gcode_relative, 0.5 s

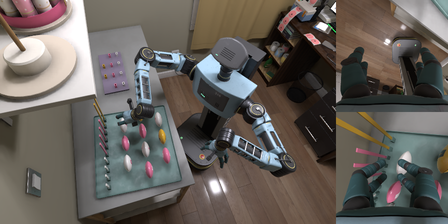R 565 -249 166, 31 -56 -77, -86 18 -48, 24, tips 19 -20 131, 19 20 131, -19 20 131, -19 -20 131. L 346 223 140, 0 0 -100, 0 -100 0, 112, tips 19 66 131, 19 -66 131, -19 -66 131, -19 66 131. Base. Camera 791 285 1157, -38 -35 -86, -71 70 3

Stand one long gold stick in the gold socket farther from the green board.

T1 G91 G1 X3.8 Y-47.8 Z-0.1 A-12.1 B5.1 C15.8 S23.7
T2 G91 G1 X-0.1 Y-0.3 Z0.1
